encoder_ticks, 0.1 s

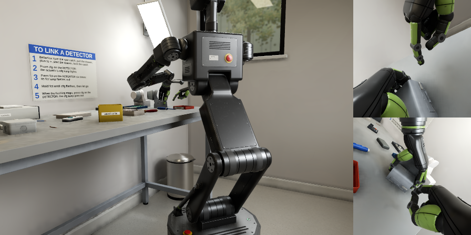R joints 88 29 -115 73 -24 28 103, 564 -36 886, 8 28 -96, 26 92 29, 0, tips 33 78 95, 29 110 121, 6 40 64, -10 38 59, -22 37 55. L joints 55 29 -64 100 27 -82 39, 544 105 884, 7 22 -97, -95 30 0, 75, tips 15 -2 124, 21 -92 125, 4 -92 125, -12 -92 122, -27 -94 107. Torso joints 429. Base. Camera -1177 633 988, 93 -34 -12, -34 -94 -1
3047,2377,740,2879,1779,2369,3222,0,33,78,95,29,110,121,6,40,64,-10,38,59,-22,37,55,2677,2373,1315,3189,2355,1120,2494,75,15,-2,124,21,-92,125,4,-92,125,-12,-92,122,-27,-94,107,429,0,0,2048

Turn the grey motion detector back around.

3040,2378,746,2875,1782,2373,3215,0,32,79,95,28,110,121,5,40,64,-10,38,59,-22,37,55,2670,2373,1312,3185,2354,1128,2496,60,19,-49,116,21,-66,124,5,-79,124,-11,-85,122,-30,-95,107,429,0,0,2048
